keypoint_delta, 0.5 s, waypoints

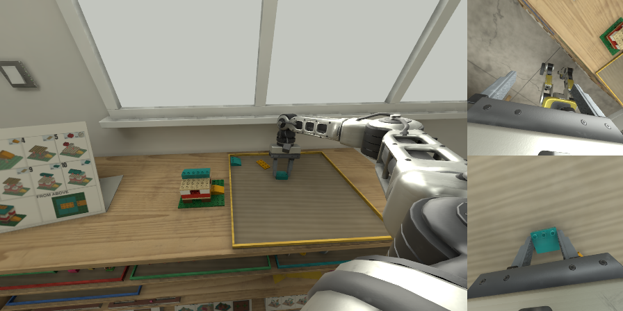R 199 431 488, -1 97 -26, -100 0 3, 47. L -347 60 41, 0 100 0, 84 0 54, 110. Base. Head -33 35. Camera 457, 0 57 82, 100 0 0

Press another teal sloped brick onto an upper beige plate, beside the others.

R485467482495500505515500494 B500500500
